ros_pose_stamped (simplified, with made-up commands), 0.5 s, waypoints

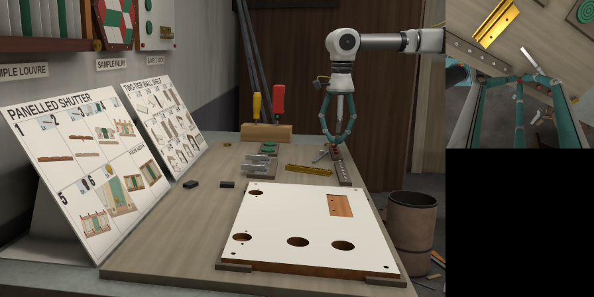R 195 -605 88, 0 0 -100, -45 -89 0, 10, tips 0 -11 199, 10 6 200, -10 6 199. Base. Camera 890 503 360, -28 -93 -23, -96 29 1
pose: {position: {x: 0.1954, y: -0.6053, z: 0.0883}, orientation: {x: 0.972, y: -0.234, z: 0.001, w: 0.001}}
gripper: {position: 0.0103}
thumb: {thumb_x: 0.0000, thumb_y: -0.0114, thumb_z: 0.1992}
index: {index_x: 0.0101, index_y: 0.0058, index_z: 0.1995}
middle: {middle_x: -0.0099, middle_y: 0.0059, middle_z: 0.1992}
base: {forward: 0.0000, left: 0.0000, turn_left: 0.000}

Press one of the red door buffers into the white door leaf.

pose: {position: {x: 0.3422, y: -0.4535, z: 0.0959}, orientation: {x: 0.972, y: -0.234, z: 0.000, w: 0.000}}
gripper: {position: 0.0000}
thumb: {thumb_x: 0.0000, thumb_y: -0.0077, thumb_z: 0.1980}
index: {index_x: 0.0046, index_y: 0.0022, index_z: 0.1972}
middle: {middle_x: -0.0059, middle_y: 0.0019, middle_z: 0.1982}
base: {forward: -0.0001, left: 0.0002, turn_left: 0.000}
